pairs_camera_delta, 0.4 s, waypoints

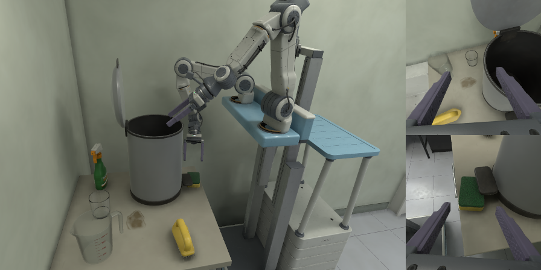R -51 127 1345, -2 92 -40, -100 -4 -3, 80. L -117 -61 920, -80 57 22, -7 -44 90, 80. Camera 792, 6 -90 -43

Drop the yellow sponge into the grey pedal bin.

R: position x=+2 y=+26 z=-1 rotation rx=+0.6 ry=-1.4 rz=+0.7 grip=+1 | L: position x=+0 y=+0 z=+0
